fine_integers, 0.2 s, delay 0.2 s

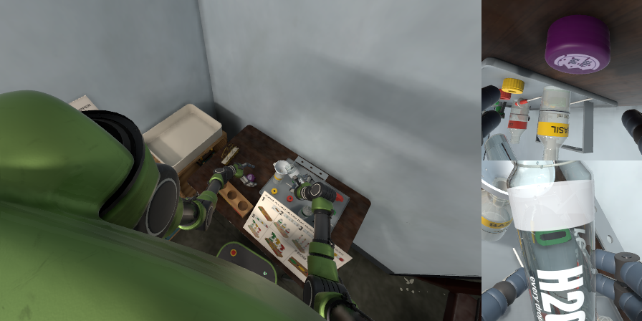R 586 -42 184, 72 18 -67, 66 -51 56, 49, tips 0 -33 145, 12 32 146, -12 32 146. L 549 212 68, 41 -71 -57, 86 50 0, 104, tips 0 61 146, 12 -60 147, -12 -60 147. Base. Camera 93 35 1043, 45 26 -86, 50 -87 0
58599,-4191,18394,22739,14054,11252,4851,0,-3338,14483,1151,3219,14611,-1152,3227,14629,54872,21163,6788,11180,19456,-5850,10389,0,6114,14574,1151,-5966,14686,-1152,-6004,14670,0,0,0

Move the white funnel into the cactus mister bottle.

57835,-7546,19298,22137,13979,11735,3400,0,-370,13492,1151,1087,14013,-1151,921,14019,56802,19538,10157,13101,18582,-5655,10374,0,6067,14564,1151,-6049,14661,-1152,-6036,14665,0,0,0
